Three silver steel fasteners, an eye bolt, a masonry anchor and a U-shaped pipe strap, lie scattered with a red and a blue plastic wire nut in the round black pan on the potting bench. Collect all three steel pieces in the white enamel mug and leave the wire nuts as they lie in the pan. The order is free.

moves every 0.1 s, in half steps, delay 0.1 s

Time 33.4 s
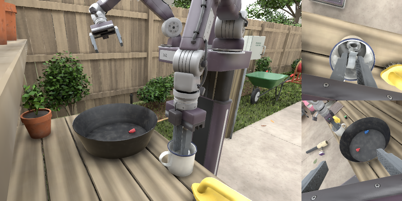C520 R451513460536564432407527476110e480435513 L525583358500600500555500417022e544460386

hold
hold
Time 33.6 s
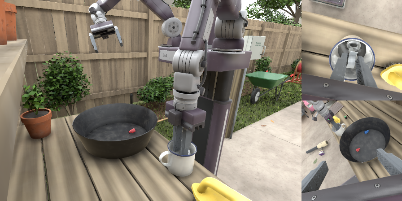C520 R451513460536564432407527476110e480435513 L525583358500600500555500417022e544460386

hold
hold
L502468500498500502500
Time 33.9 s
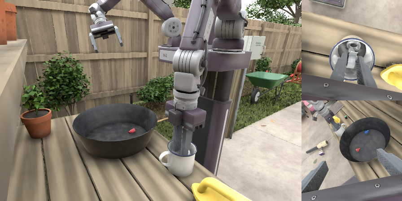C520 R451513460536564432407527476110e480435513 L525582358500600500555500417022e544460386

L502436502496500502540
L505408508498500502540
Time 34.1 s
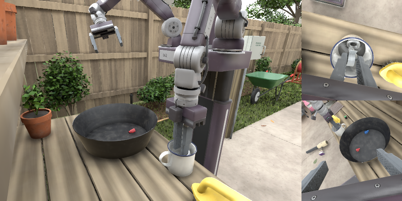C520 R451513460536564432407527476110e480435513 L525576358499600499555499417027e546455388

L509396515502500498540
L520394528513500491540
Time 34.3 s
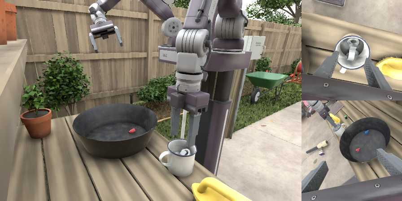C520 R451513460536564432407527476110e480435513 L526565359499600499555499417067e549446392

L530404544523500484540
L536428551527500482514
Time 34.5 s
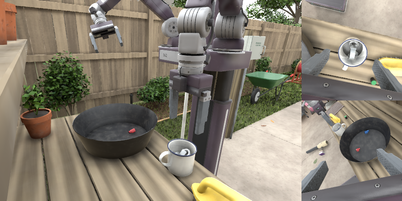C520 R451513460536564432407527476110e480435513 L529555363504600506555503417107e551440395

L539452553525500484500
L527476536517498488500
